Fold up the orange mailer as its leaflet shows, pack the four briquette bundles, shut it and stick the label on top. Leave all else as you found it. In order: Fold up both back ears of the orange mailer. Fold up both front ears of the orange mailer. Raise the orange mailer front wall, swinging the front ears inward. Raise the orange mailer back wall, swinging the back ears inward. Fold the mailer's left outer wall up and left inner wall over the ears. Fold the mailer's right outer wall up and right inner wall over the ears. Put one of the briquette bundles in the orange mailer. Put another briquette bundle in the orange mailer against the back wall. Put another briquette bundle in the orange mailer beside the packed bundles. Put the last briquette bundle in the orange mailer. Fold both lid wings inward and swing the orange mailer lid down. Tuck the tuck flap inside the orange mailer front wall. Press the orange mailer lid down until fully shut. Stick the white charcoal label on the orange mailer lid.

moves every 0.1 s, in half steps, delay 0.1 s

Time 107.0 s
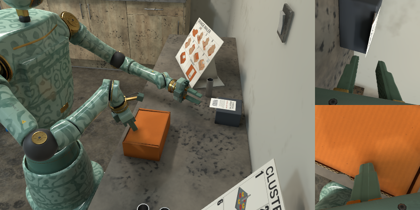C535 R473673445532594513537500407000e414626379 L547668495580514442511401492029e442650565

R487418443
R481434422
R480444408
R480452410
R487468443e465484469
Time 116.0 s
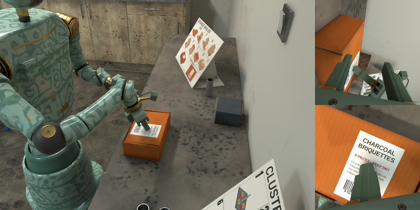C535 R486673445532594513537500407000e419627386 L474659485581518444515402490050e388667573

R484480505
R463480509
R445496513
R457516508
R480528504
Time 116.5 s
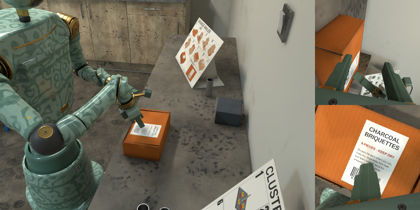C535 R477671447532594513537500407000e417627383 L474659485581517444514402490050e388667573

R496522502
hold
hold
R498502500500500502510
R492470495500500502507
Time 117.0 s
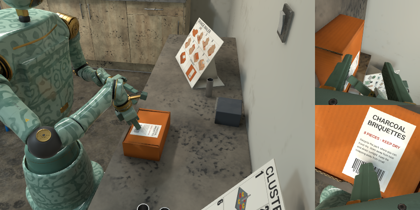C535 R476673448532594513537500407000e416628383 L474659485581518444514402490050e388667573

R483434489500500500525
R467424469
R448440451500500500527
R439452439500500502500
R437454434500500502522
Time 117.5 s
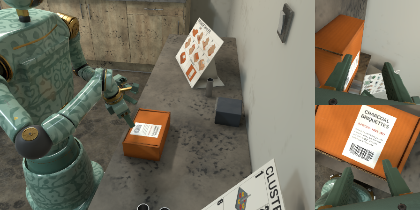C535 R467658438532594513537500407048e411619372 L474659485581518444514402490050e388667573

R437456434
R439460441e440474449
R461474463
hold
R498500498
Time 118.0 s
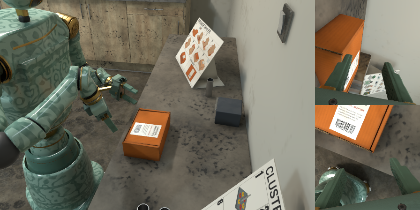C535 R455650427532594513537500407070e399613361 L474659485581517444514402490050e388667573

hold
L501498506500500500510
L515494539
L528492575500500500520
L536488593e520446592
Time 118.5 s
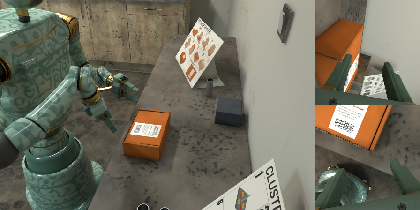C535 R455650427532594513537500407070e399613361 L477658493581518444515402490050e389664581

L535488589e519442586
L521490556e510462551
L508496521e501486516
Le498500500
hold
